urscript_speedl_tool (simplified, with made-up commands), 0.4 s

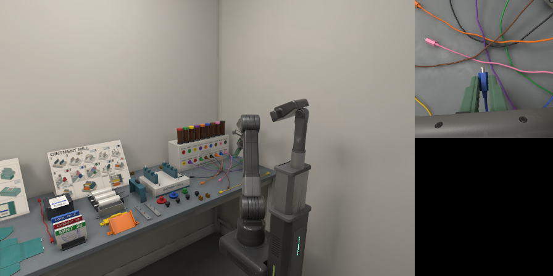R 192 601 1690, -45 89 0, -1 0 100, 12. Base. Camera 732, 0 27 96, 100 1 0

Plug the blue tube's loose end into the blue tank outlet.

speedl(in_tool([0.117, 0.092, -0.037, -0.31, 0.00, 0.63]), a=5)
rq_move(254)
set_base([0.000, 0.000, 0.000])
